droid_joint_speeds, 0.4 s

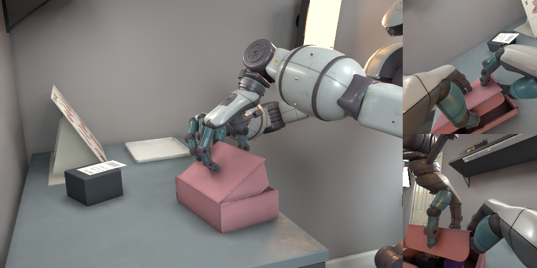R joints 100 39 -66 107 34 -19 69, 825 84 983, 27 78 -56, 73 21 65, 1, tips 18 39 153, 29 58 152, 8 63 151. L joints 125 43 -75 108 59 -97 76, 786 145 983, -4 -1 -100, -96 -28 4, 64, tips 22 -14 153, 30 -97 155, 6 -98 153. Torso joints 290. Base. Camera 1026 1145 1283, -18 -96 -22, -98 19 -5

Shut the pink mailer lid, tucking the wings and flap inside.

[-0.02, -0.01, 0.01, -0.01, -0.02, 0.02, -0.01, 1.00, 0.003, 0.000, -0.002, 0.000, 0.000, 0.000, 0.000, 0.000, 0.000, 0.00, 0.00, 0.00, 0.00, 0.00, 0.00, 0.00, 0.58, 0.000, 0.003, 0.000, 0.000, -0.002, -0.003, 0.000, 0.000, 0.000, 0.000, 0.000, 0.000, 0.000]
